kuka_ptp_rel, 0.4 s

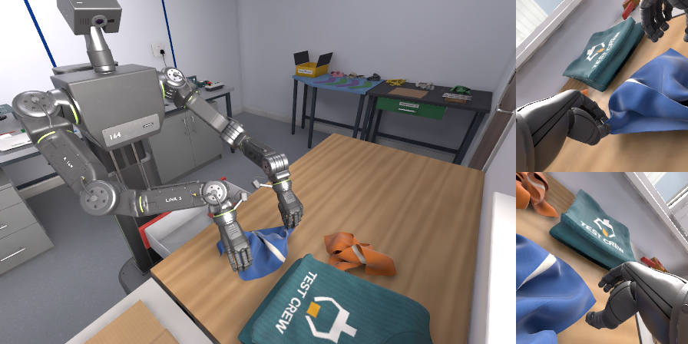R joints 49 2 -54 64 5 -80 66, 630 -18 840, 0 0 -100, 95 -32 0, 44, tips 13 11 104, 18 68 105, 3 68 105, -11 68 102, -23 70 92. L joints 43 23 -37 68 40 -58 0, 653 175 833, 0 0 -100, -93 36 0, 0, tips 15 -36 102, 17 -49 105, 4 -48 105, -10 -43 102, -23 -45 92. Torso joints 740. Base. Camera 964 -322 1412, -55 64 -54, 77 64 -3

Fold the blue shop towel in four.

R: PTP_REL {A1 10.55, A2 0.60, A3 -20.76, A4 -5.62, A5 16.15, A6 -0.85, A7 19.71}
R: GRIP(43.8)
L: PTP_REL {A1 0.72, A2 0.29, A3 -0.14, A4 -1.50, A5 4.11, A6 0.35, A7 -6.06}
L: GRIP(0.5)
